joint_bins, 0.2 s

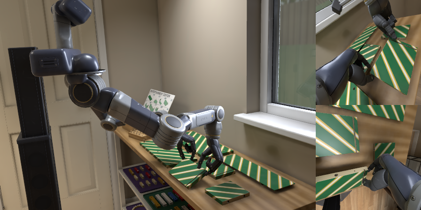R joints 24 62 -72 55 52 -101 62, 516 -192 829, -62 22 -75, 54 -57 -62, 12, tips 15 29 124, 14 68 126, 6 43 75, -10 41 66, -22 39 60. L joints 27 38 -72 81 42 -48 8, 522 -34 822, -2 -26 -97, -81 58 -13, 11, tips 13 -27 125, 15 -64 125, 6 -43 74, -10 -40 66, -21 -39 59. Torso joints 591. Base. Camera -3 -1159 1330, 32 93 -20, 94 -34 -6

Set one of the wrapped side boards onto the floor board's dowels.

142 126 128 158 129 112 138 22 128 128 128 129 126 127 128 128 128 128 128 128 128 128 128 136 125 123 151 118 113 142 0 128 128 128 128 128 128 128 128 128 128 128 128 128 128 128 127 128 128 128
